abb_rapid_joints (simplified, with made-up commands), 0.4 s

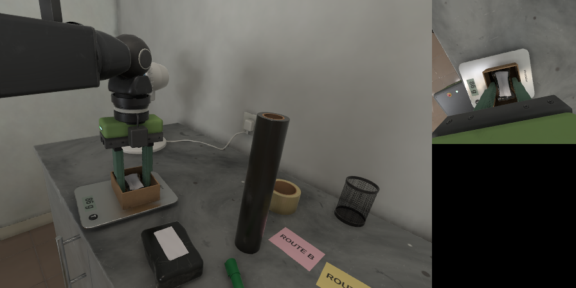R joints 70 151 0 -90 -59, 278 -630 43, 0 0 -100, -19 -98 0, 43. Torso joints 566. Camera -129 -416 327, 61 -70 -38, -72 -68 11
MoveAbsJ [70.0,150.7,-0.2,-90.2,-58.8], v10, fine, tool0;
g_MoveTo 43.3;
Set_torso [566.1];

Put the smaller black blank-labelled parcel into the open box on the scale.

Set_torso [609.7];
